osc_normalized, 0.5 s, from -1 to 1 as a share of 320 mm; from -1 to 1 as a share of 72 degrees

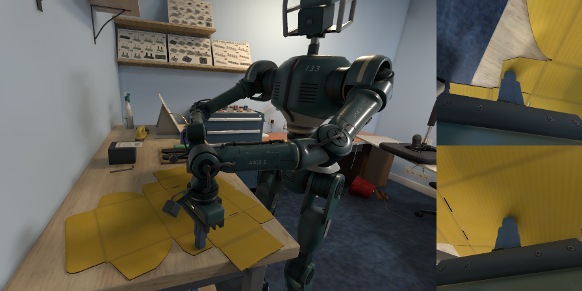R 467 -62 895, 3 27 -96, -6 -96 -27, 0. L 597 118 895, 0 -1 -100, -6 -100 1, 0. Base. Camera 839 460 1267, -61 -74 -29, -78 62 5

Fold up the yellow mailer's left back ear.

[0.002, 0.000, -0.025, 0.000, 0.000, 0.000, 1.00, 0.000, 0.060, 0.066, 0.000, 0.000, 0.000, 1.00, 0.000, 0.000, 0.000]
